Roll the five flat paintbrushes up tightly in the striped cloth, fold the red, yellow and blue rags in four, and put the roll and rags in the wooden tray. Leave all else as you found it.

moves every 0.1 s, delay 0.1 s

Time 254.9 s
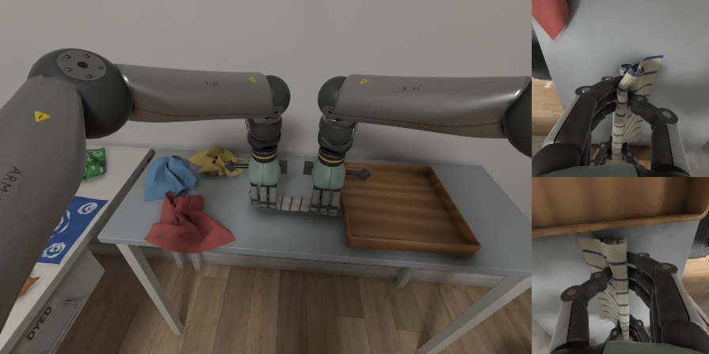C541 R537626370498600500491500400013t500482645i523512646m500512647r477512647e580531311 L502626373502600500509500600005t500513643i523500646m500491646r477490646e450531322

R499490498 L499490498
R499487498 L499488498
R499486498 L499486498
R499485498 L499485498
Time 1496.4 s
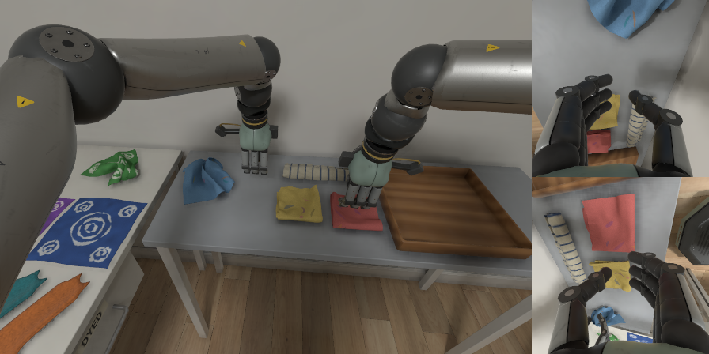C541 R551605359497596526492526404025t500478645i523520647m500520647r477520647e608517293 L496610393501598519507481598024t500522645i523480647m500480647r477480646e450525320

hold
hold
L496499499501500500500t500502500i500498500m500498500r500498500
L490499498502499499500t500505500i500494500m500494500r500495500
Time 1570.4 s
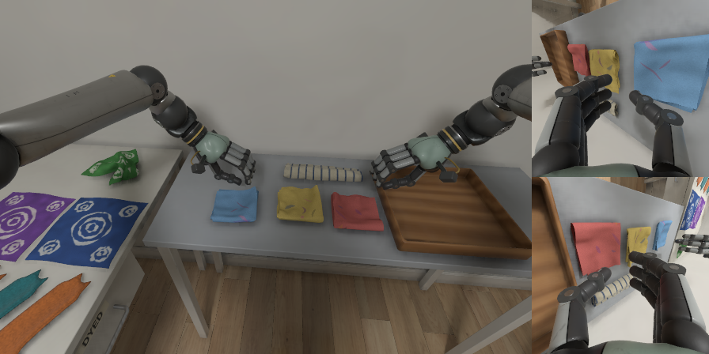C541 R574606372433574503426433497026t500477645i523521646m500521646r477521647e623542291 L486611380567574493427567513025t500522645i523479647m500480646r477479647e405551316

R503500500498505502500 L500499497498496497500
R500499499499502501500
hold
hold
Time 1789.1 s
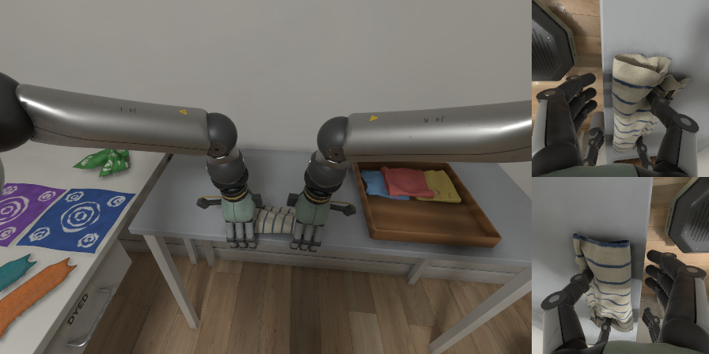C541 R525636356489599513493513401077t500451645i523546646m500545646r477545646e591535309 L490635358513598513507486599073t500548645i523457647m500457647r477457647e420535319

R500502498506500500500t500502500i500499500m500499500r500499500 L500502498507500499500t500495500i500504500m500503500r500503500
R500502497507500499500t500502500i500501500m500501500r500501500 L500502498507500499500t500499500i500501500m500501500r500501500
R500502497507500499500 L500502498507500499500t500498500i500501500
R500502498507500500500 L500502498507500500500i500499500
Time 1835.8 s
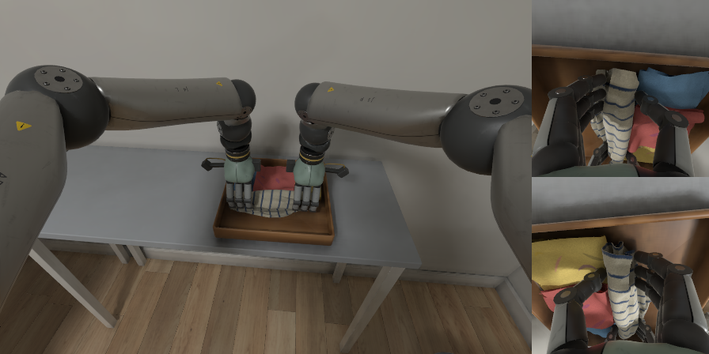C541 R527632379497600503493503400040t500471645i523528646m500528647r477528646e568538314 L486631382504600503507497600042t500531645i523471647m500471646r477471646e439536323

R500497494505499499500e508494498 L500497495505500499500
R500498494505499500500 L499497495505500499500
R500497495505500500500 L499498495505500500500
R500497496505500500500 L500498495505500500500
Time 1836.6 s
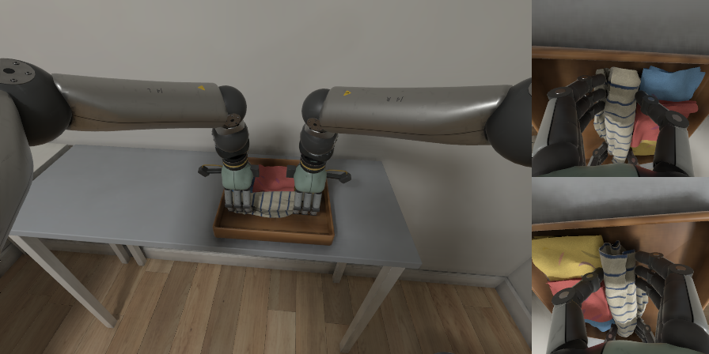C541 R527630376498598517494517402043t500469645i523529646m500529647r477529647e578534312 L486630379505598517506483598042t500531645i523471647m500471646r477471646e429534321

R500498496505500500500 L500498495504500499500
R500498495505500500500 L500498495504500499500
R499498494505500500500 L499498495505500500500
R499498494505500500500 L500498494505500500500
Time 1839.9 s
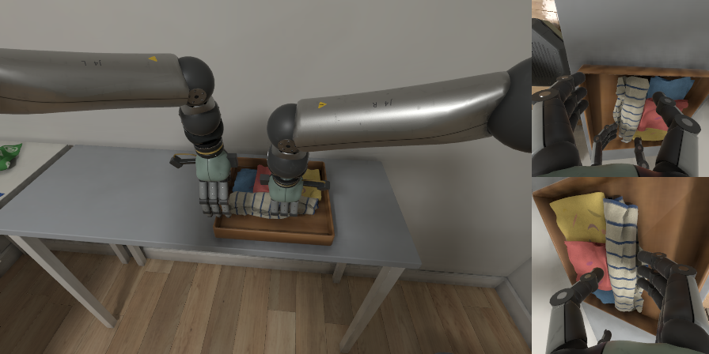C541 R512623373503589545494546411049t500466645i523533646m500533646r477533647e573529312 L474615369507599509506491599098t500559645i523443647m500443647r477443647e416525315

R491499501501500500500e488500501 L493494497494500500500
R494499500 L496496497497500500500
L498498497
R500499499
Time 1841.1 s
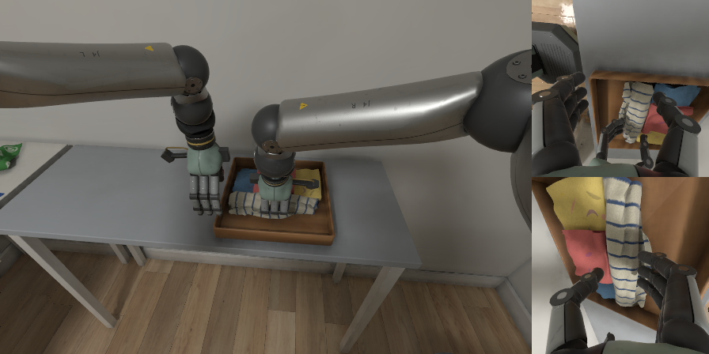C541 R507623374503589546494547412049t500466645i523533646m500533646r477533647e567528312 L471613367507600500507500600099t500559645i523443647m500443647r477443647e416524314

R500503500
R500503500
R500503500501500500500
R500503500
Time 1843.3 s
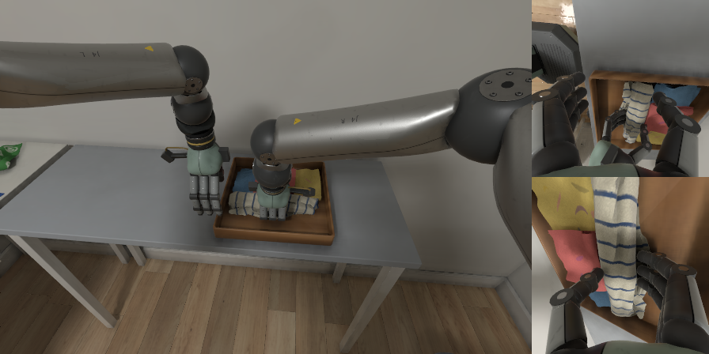C541 R506630375503588547494547412049t500466645i523533647m500533646r477533647e566533314 L471613367507600500507500600099t500559645i523443647m500443647r477443647e416524314

Ri500501501
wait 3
R500500498i500502500
R500500497
R500500495
R501500494
R501500494
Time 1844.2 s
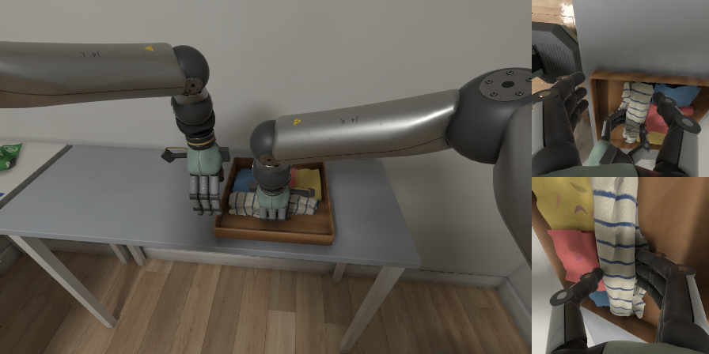C541 R506630374503588547494547412049t500466645i523532647m500533646r477533647e566533314 L471613367507600500507500600099t500559645i523443647m500443647r477443647e416524314

R500500494
R500500493i500503500
R500500493
R501500493r500501500
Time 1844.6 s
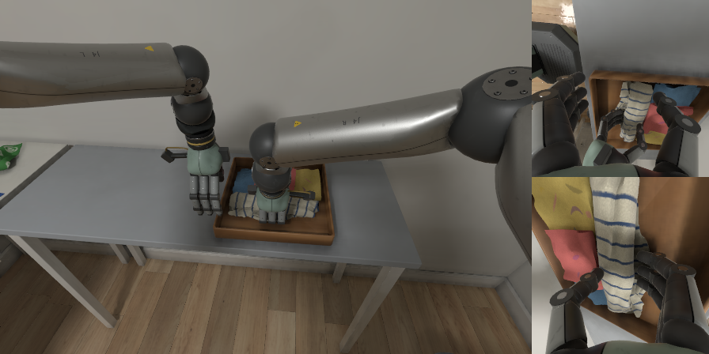C541 R506630372503588547494547412049t500466645i523532646m500532646r477532647e566533314 L471613367507600500507500600099t500559645i523443647m500443647r477443647e416524314

R501500493m500501500
R501500494i500504500
R501500494i500504501
R501500494m500502501
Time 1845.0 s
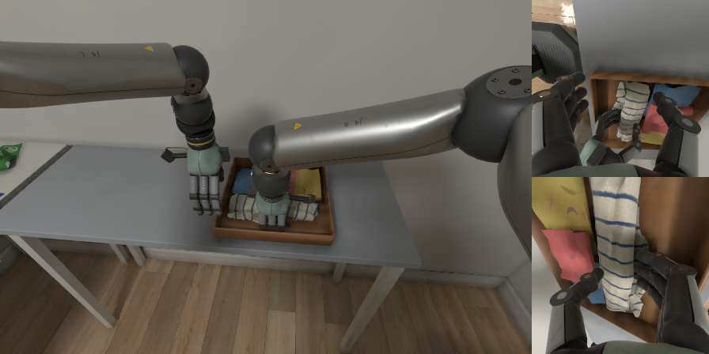C541 R506630370503588547494547412049t500466645i523532646m500532646r477532646e567533314 L471613367507600500507500600099t500559645i523443647m500443647r477443647e416524314

R501500494r500502501
R500500494
R500500495r500501500
Rm500502500
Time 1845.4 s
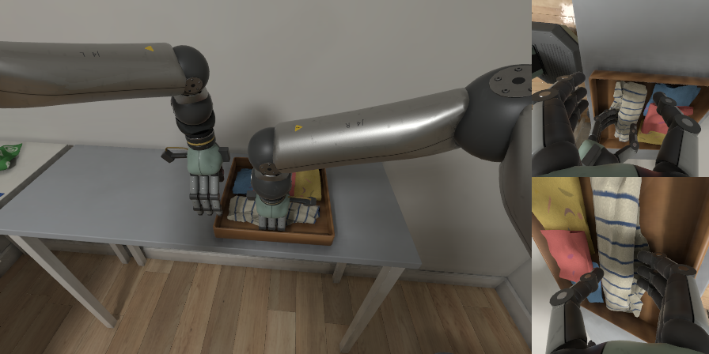C541 R506630368503588547494547412049t500466645i523533647m500533647r477533647e567532314 L471613367507600500507500600099t500559645i523443647m500443647r477443647e416524314

R501500498
Rr500502500
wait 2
R501499498
R501497499
R501494500
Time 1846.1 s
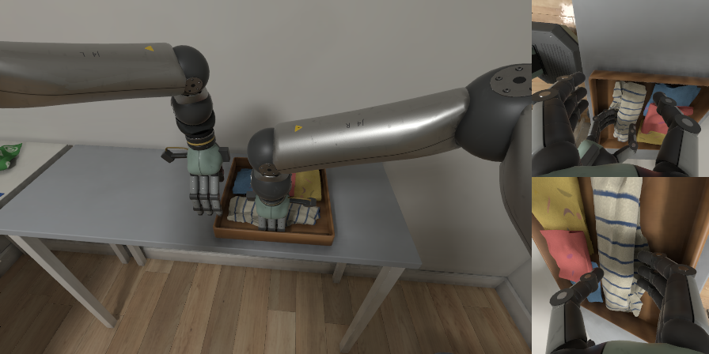C541 R506630367503588547494547412050t500466645i523533647m500533647r477533647e567532313 L471613367507600500507500600099t500559645i523443647m500443647r477443647e416524314

R501490501499500501500m500500499r500501500
R501489501i500499500m500499500r500499500
R501490501i500498500
R501493500
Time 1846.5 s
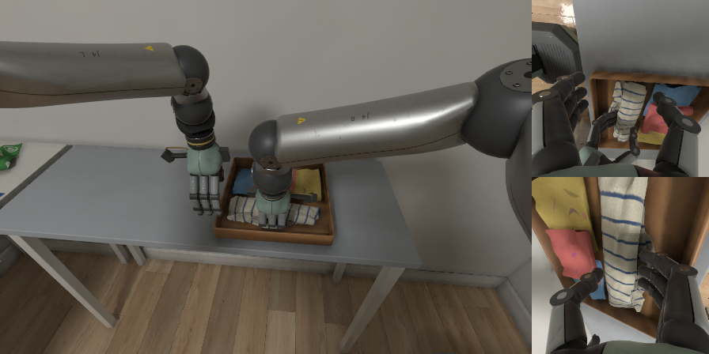C541 R506627368502589546494546411050t500466645i523536647m500534646r477534647e568531313 L471613367507600500507500600099t500559645i523443647m500443647r477443647e416524314

R501495500
hold
hold
R500499499
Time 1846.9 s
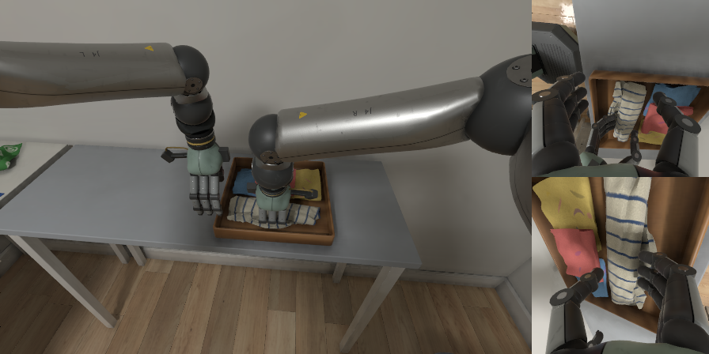C541 R506625368503589546494546411050t500466645i523534647m500533647r477533647e568530313 L471613367507600500507500600099t500559645i523443647m500443647r477443647e416524314

hold
Re497499500
Re492489497
Re487479493
R500499498499499500500e483476491
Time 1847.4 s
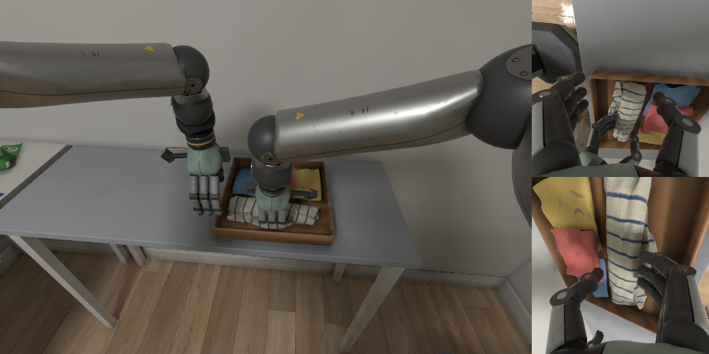C541 R506625368503589546494546411050t500466645i523534647m500533647r477533647e567527312 L471613367507600500507500600099t500559645i523443647m500443647r477443647e416524314

Re482476490
R501498499500500500500e480477490
R502498499t500497500i500502500m500503500r500503500e485484492 Lt500503500i500497500m500497500r500497500
R503497499499500501500t500493500i500505500m500506500r500506500e494492496 L502499499t500507500i500493500m500493500r500493500
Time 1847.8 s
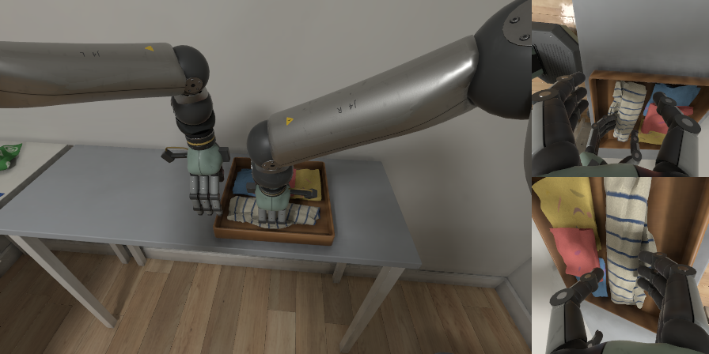C541 R506625368503589546495546411050t500466645i523534647m500533647r477533647e559516307 L471613367507600500507500600099t500559645i523442647m500442647r477442647e416524314

R504496499496500501500t500490500i500509500m500509500r500509500e503498499 L504499499499500500500t500509500i500491500m500491500r500491500e510495501
R507492499494500501500t500488500i500511500m500511500r500511500 L506499500498500501500e514493502
R508490498492500502500t500488500i500512500m500512500r500512500 L507498500497500501500e516497504
R509488499491500502500t500488500i500512500m500512500r500512500 L508497500496500501500e516499504
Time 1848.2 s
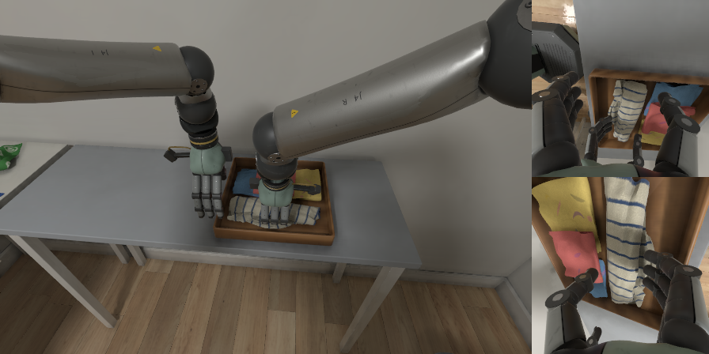C541 R508623368502592540494540408070t500456645i523544647m500543647r477543647e559513306 L472613367506600498507502600116t500568645i523433647m500433647r477433647e419522315

R509488499490499502500t500487500i500511500m500512500r500512500 L508498500496500501500
R510488499490499502500t500487499i500511499m500511499r500511499 L507499500497500501500
R510488498490500502500t500487499i500511499m500511499r500511499 L508499500497500501500
R510488498489500501500t500488500i500511500m500511500r500511500 L508498500496500501500
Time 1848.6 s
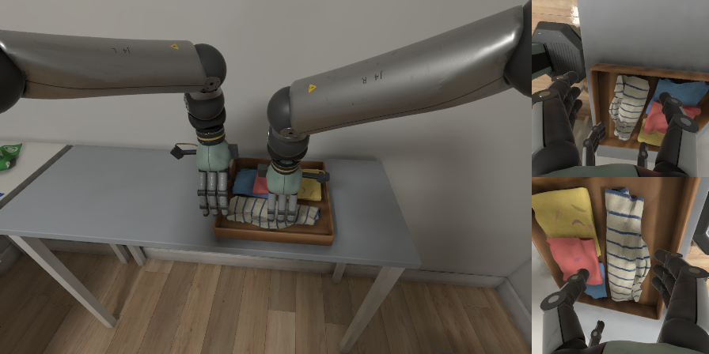C541 R511618367499597526494526404099t500441645i523557647m500558647r477558647e564512305 L475613368505600492507507599118t500569645i523433647m500433647r477433647e425522316

R510490498489500501500t500490500i500508500m500508500 L508499500496500500500
R509494498490500502500t500495500 L508499500496500500500
R508496498490500502500 L508500500496500501500
R508497497490500501500 L509500500496500501500
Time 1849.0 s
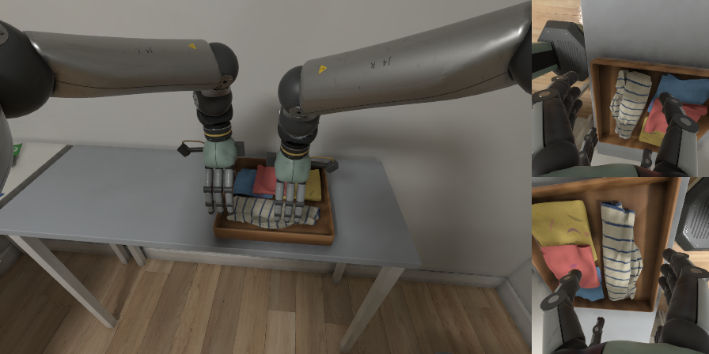C541 R515615367497599510494510401118t500431645i523567647m500567647r477567647e566512305 L479612368505599486507514599118t500569645i523433647m500433647r477433647e432523318

R508498497490500501500 L509500500496500500500
R507499497490500501500 L509499500496500500500
R507499498490500501500 L508500500497500501500
R508499497490500501500 L509501500497500501500
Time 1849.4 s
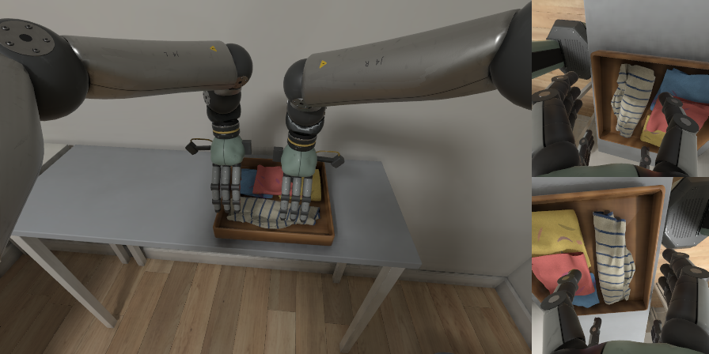C541 R518614366495600495494495400118t500431645i523567647m500567647r477567647e564514306 L482613369504598480507520598118t500569645i523433647m500433647r477433647e440524320

R508500497489500501500 L509501500496500501500
R508500497490500501500 L508500500496500500500
R507499497491501501500 L508500500496500500500
R506499497491501501500 L506500499497500500500
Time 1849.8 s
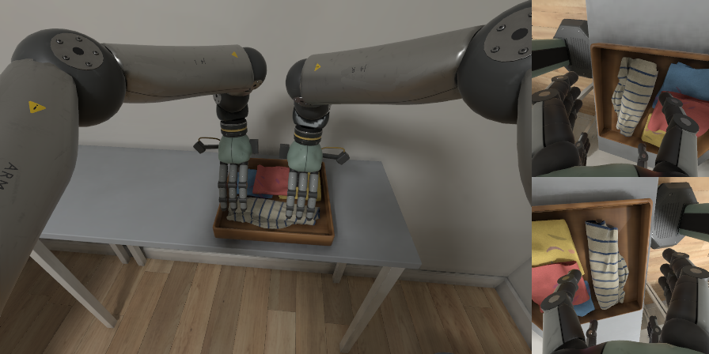C541 R522614365494598480494480402119t500431645i523567647m500567647r477567647e559518308 L486613369504596474507526596118t500569645i523433647m500433647r477433647e450526320

R505500498493500501500 L506500498498500500500
R503499498496500500500 L503499498
R502499498498500500500 L502499498499500500500
R501499498
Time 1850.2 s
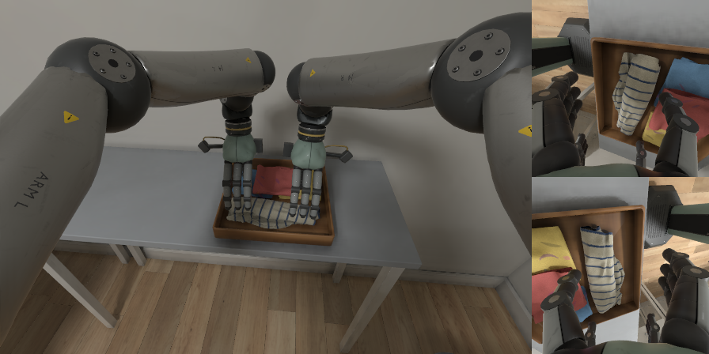C541 R523614364493595471494471405119t500431645i523567647m500567647r477567647e555521309 L488613369504596471507529596118t500569645i523433647m500433647r477433647e457528320

hold
hold
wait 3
L499500497
L499500496
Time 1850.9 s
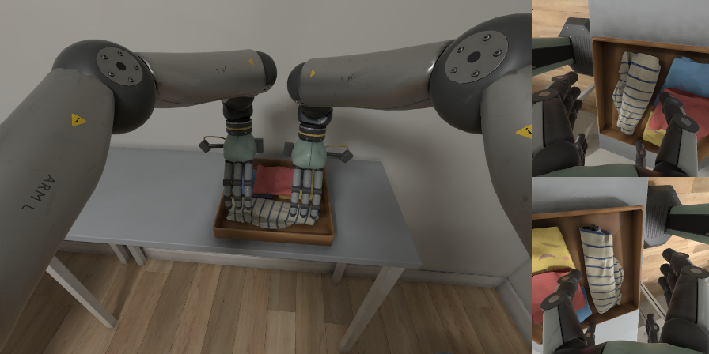C541 R523614364493595471494470405119t500431645i523567647m500567647r477567647e555521309 L488613370504595471507529595118t500569645i523433647m500433647r477433647e459529320

hold
L499500497
hold
hold
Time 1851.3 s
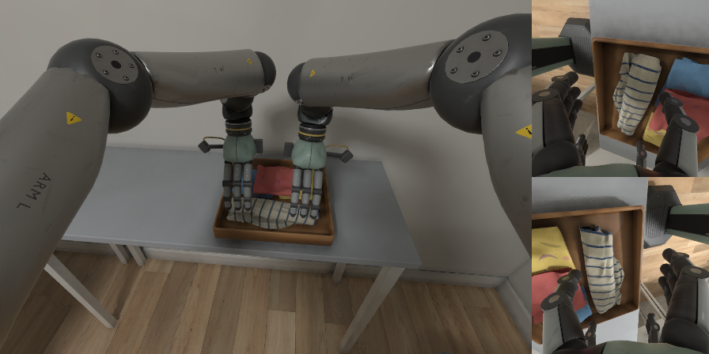C541 R523614364493595471494470405119t500431645i523567647m500567647r477567647e555521309 L488614369504596471507529595118t500569645i523433647m500433647r477433647e457529320

R500500498 L500500498
R500501498 L500501498
R500503498 L500503497
R500505499 L500505497e504503501
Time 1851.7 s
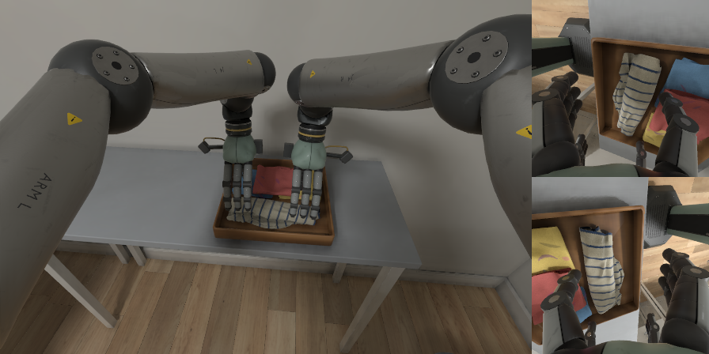C541 R523614364493595471494470405119t500431645i523567647m500567647r477567647e555521309 L488614369504596471507529595118t500569645i523433647m500433647r477433647e457529321

R500505499 L500505498e504502500
R501505499 L500504498e504501500
R501504498 L499505498
R500504498 L499505498
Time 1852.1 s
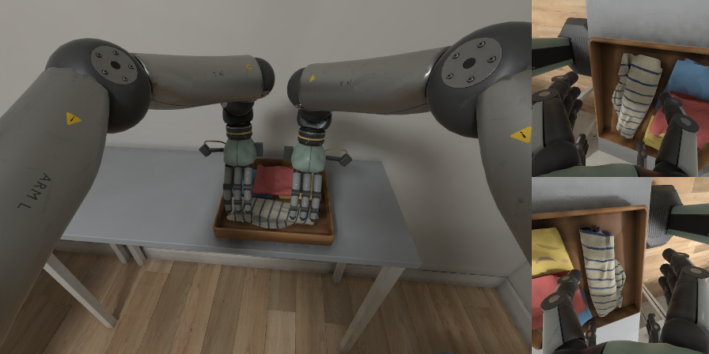C541 R524617364493595471494470405119t500431645i523567647m500567647r477567647e555523310 L488616369503595470507529595118t500569645i523433647m500433647r477433647e457529320

R500505498 L500505498
R500505499 L500505498500500501500
R500505498 L500505498
R500505498 L500505498
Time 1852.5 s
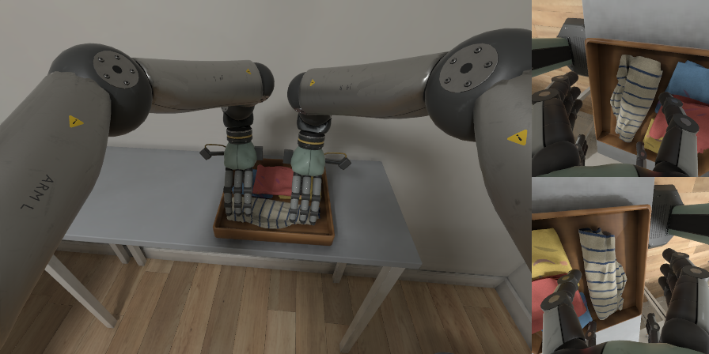C541 R523619364493595471494470405119t500431645i523567647m500567647r477567647e555524310 L488619369503595470506529595118t500569645i523433647m500433647r477433647e457530321

R500505498 L500505498
R500505499 L500505498e501502500
R500505499 L500505498
R500505498 L499504498
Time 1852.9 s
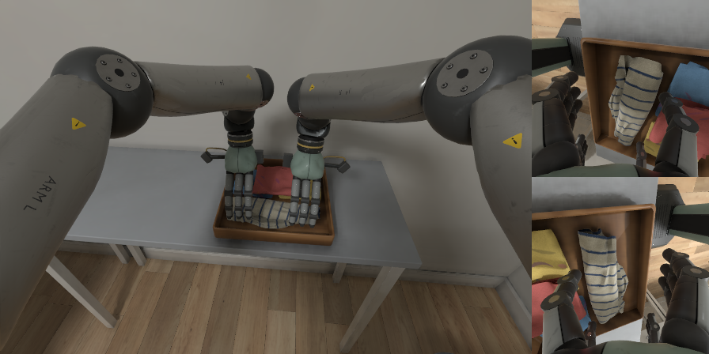C541 R523622364493595471494470405119t500431645i523567647m500567647r477567647e555526311 L488621369503596470506529595118t500569645i523433647m500433647r477433647e457531321

R500505498 L500505498
R501505499 L500505498
R501505499 L500505498
R500505498 L499505498
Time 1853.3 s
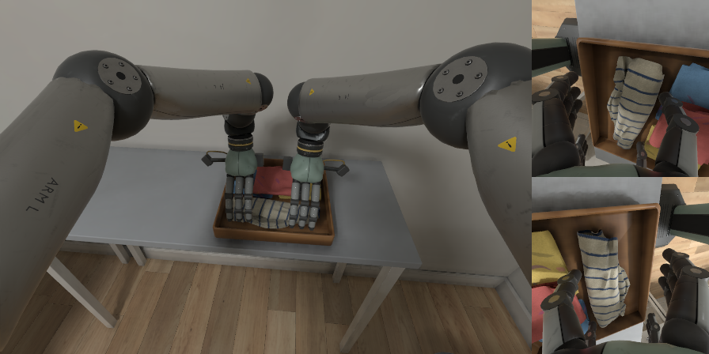C541 R523624364493595471494470405119t500431645i523567647m500567647r477567647e555527311 L488624369503595470506529595118t500569645i523433647m500433647r477433647e456532321

R500505498 L499505498
R500505498 L500505498
R501505498 L500505498
R501504498e498510503 L500504498
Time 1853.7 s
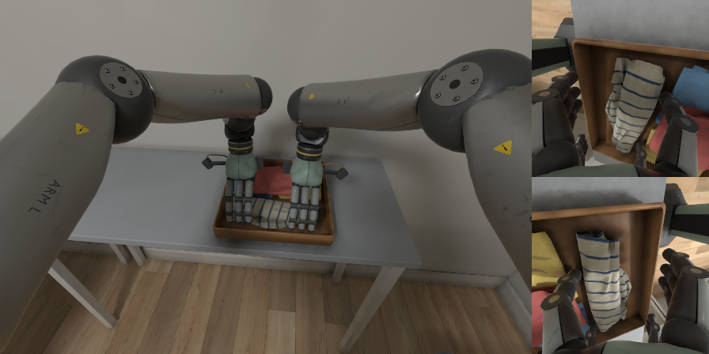C541 R523627364493595471494470405119t500431645i523567647m500567647r477567647e556529312 L488626369503595470506529595118t500569645i523433647m500433647r477433647e456533322

R500503499e497511503 L500503498
R500502499e495508502 L500502498
Re497505501
hold
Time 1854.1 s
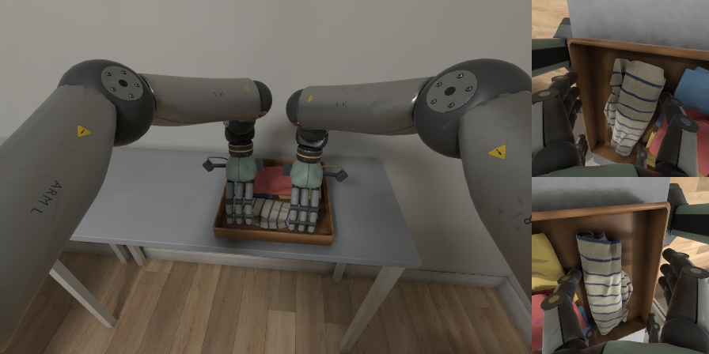C541 R523628364493595471494470405119t500431645i523567647m500567647r477567647e556531313 L488628369503595470506529595118t500569645i523433647m500433647r477433647e456534322

hold
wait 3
L500499499
hold
hold
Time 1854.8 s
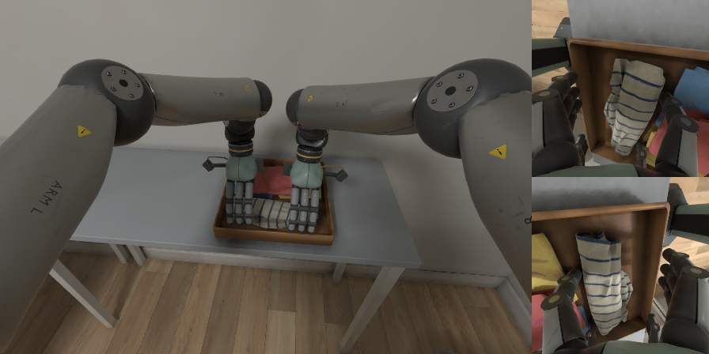C541 R523628364493595471494471405119t500431645i523567647m500567647r477567647e556531313 L488628369503596470506529595118t500569645i523433647m500433647r477433647e456534322

L500499498
R500499498
L500499497
R500499497 L500499496
R500499496 L499499495
R500499495 L499499495
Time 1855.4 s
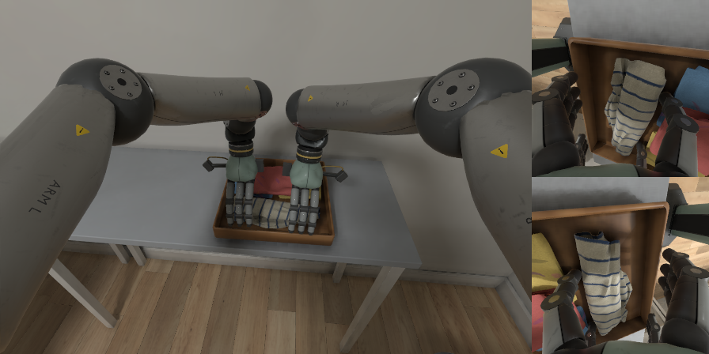C541 R523628364493595471494470405119t500431645i523567647m500567647r477567647e556531313 L488628369503596471506529595118t500569645i523433647m500433647r477433647e456534322

R500499495 L499500494
R500499495e502506502 L500500493
R500499494e502506502 L500499493
R501500494e502504501 L499499493
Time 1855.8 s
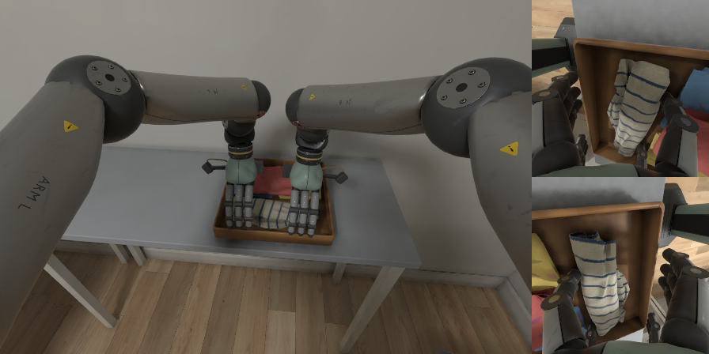C541 R523628362493595471494471405119t500431645i523567647m500567647r477567647e558531313 L488628367503596471506529595118t500569645i523433647m500433647r477433647e453533322

R500500494e501501500 L499500493
R500499494e501503501 L500499493
R500499494e501502501 L500499493
R500500494 L499500493
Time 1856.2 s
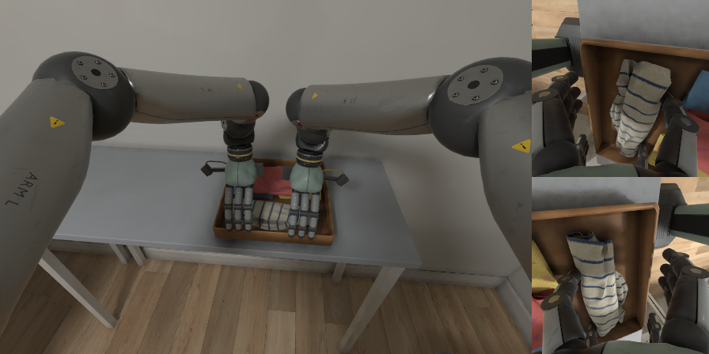C541 R523628360493595471494471405119t500431645i523567647m500567647r477567647e560531313 L488628364503596471506529595118t500569645i523433647m500433647r477433647e450532322

R500499495 L500500493
R500499495 L500499494
R500499495 L499499495
R500499496 L499499495
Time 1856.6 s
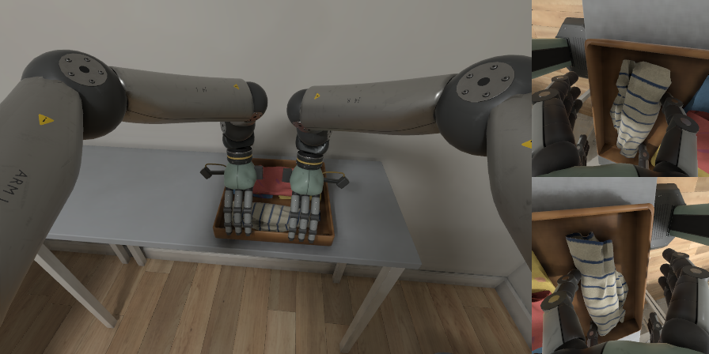C541 R523629358493595471494471405119t500431645i523567647m500567647r477567647e561530313 L488628362503596471506529595118t500569645i523433647m500433647r477433647e448532322

R500499497
hold
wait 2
R500499498 L500499498
R500499497 L500499497
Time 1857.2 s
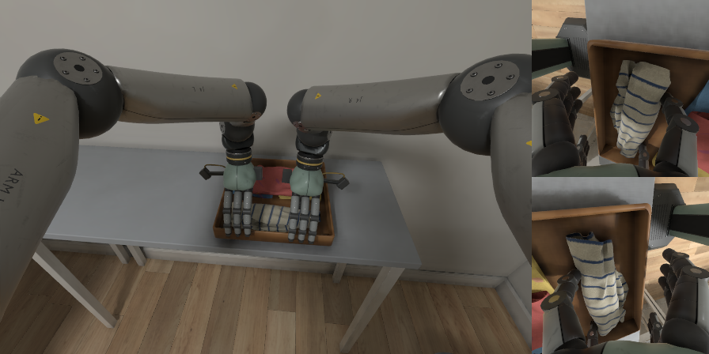C541 R523629358493595471494470405119t500431645i523567647m500567647r477567647e562530313 L488628362503596471506529595118t500569645i523433647m500433647r477433647e447532322

R500499496 L500499496
R500499496 L500500495
R500499495 L500499495
R500499494 L499499495
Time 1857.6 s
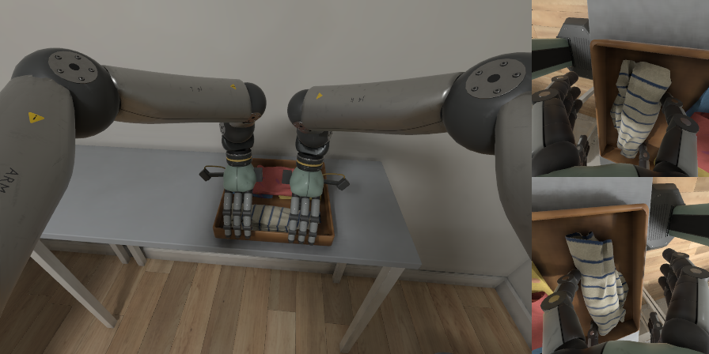C541 R523629357493595471494471405119t500431645i523567647m500567647r477567647e563530313 L488628361503596471506529595118t500569645i523433647m500433647r477433647e446531322

R500500494 L499499494
R500500494 L500499493
R500499494 L500499493
R500499494 L500500494
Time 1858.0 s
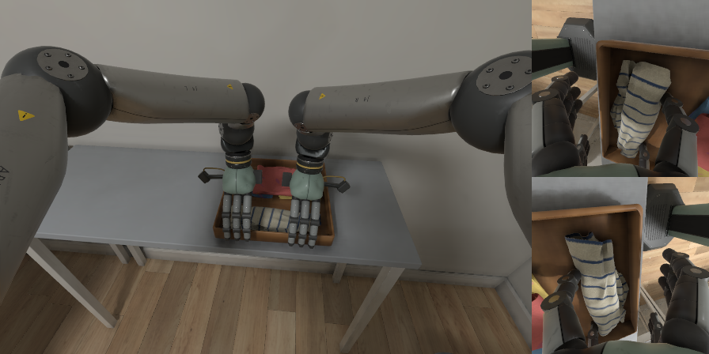C541 R523629355493595471494471405119t500431645i523567647m500567647r477567647e565529312 L488628358503596471506529595118t500569645i523433647m500433647r477433647e444531322

R500499494 L499499494
R500499494 L499499493
R500499494 L499499494
R500499494 L500500494
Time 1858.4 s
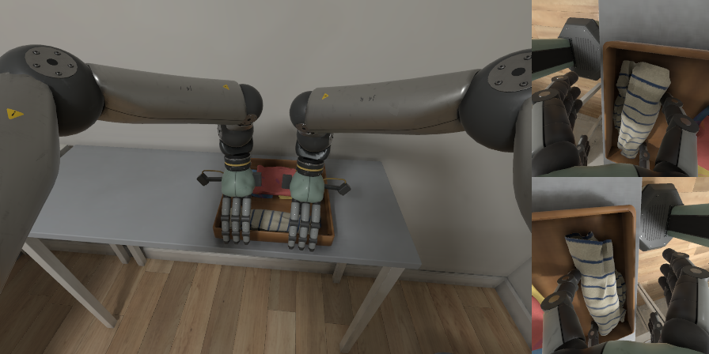C541 R523629353493595471494471405119t500431645i523567647m500567647r477567647e567528312 L487628356503596471506529595118t500569645i523433647m500433647r477433647e441530322

R500499494 L500499494
R500499495 L500499494
hold
R500500497 L500500497
